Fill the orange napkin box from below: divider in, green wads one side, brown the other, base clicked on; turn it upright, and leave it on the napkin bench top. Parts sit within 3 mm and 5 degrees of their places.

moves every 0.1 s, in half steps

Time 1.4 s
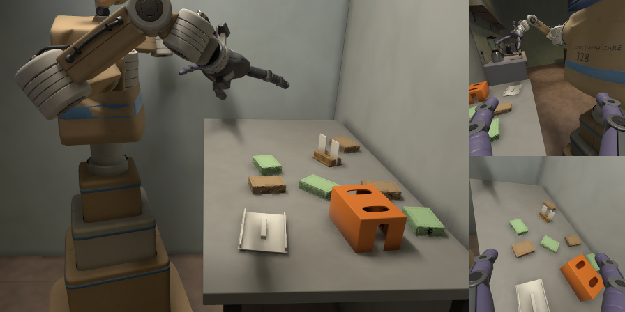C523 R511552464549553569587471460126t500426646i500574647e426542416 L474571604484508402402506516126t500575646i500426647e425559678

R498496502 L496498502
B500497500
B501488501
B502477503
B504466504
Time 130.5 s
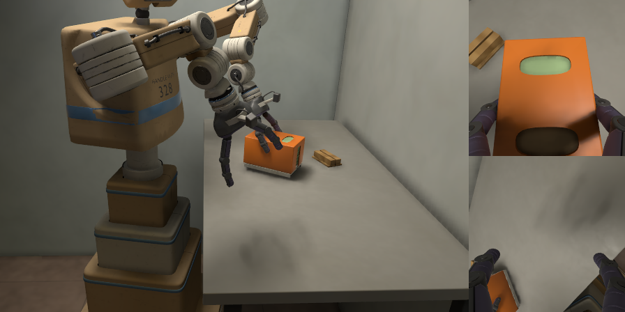C523 R514591457544589512425543450126t500428646i500572647e452531408 L534613548546586478456500410102t500559647i500441647e513519605

L517508543
L499508510
L494502494
hold
hold
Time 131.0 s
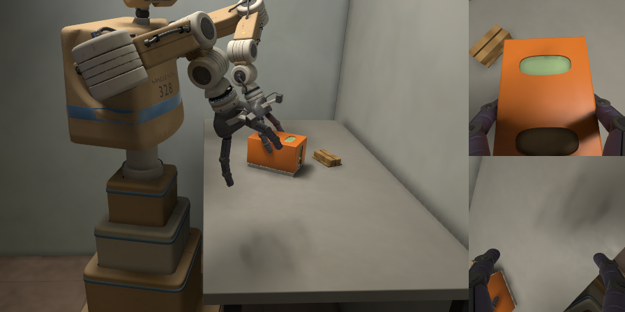C523 R514591457544589512425543450126t500428646i500572647e452531408 L536615552546586477456500410102t500559647i500441647e514521609

R498496504
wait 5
Lt500489501i500521501
Lt500499500i500500501
Lt500502500i500498500
L498494502t500504500i500496500
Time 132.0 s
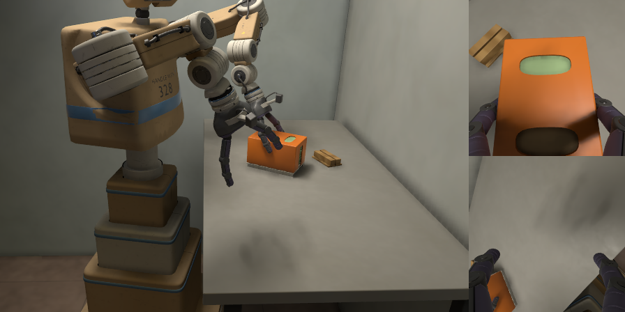C523 R514591457543589512425543450126t500428646i500572647e452531408 L536615552546586477456500410105t500561646i500439647e514521609

L498488504t500510500i500490500
L494474506i500488500
L487444507t500508500i500492500
L483416509t500503500i500498500
L481404511
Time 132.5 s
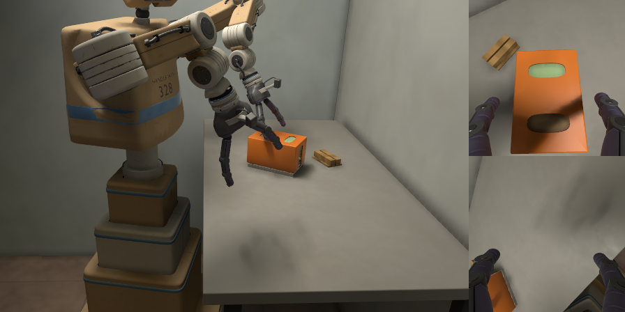C523 R514591457543589512425543450126t500428646i500572647e452531408 L534600553546586477456500410126t500573646i500428647e511512613

L481406509
L487434507e469456516
L494462506
L496484502
hold
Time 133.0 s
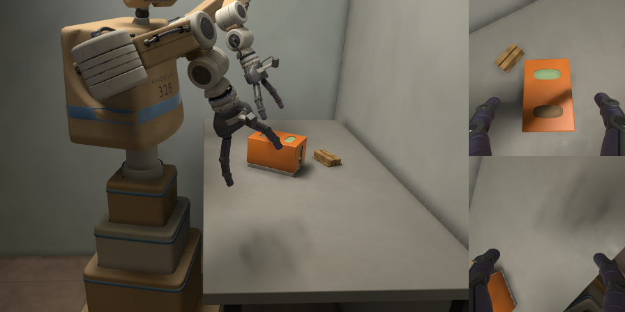C523 R514591457543589512425543450126t500428646i500572647e452531408 L532588554546586477456500410126t500573646i500428647e504502617

L498498502
hold
hold
hold
hold
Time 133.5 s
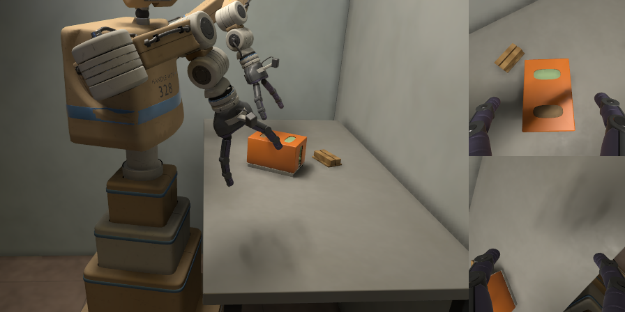C523 R514591457543589512425543450126t500428646i500572647e452531408 L532588554546586477456500410126t500573646i500428647e504502617

hold
hold
hold
hold
hold
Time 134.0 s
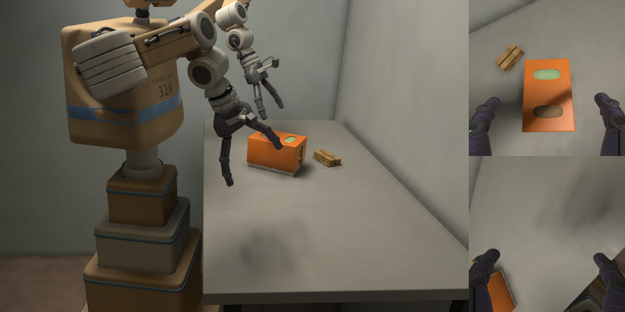C523 R514591457543589512425543450126t500428646i500572647e452531408 L532588554546586477456500410126t500573646i500428647e504502617

done
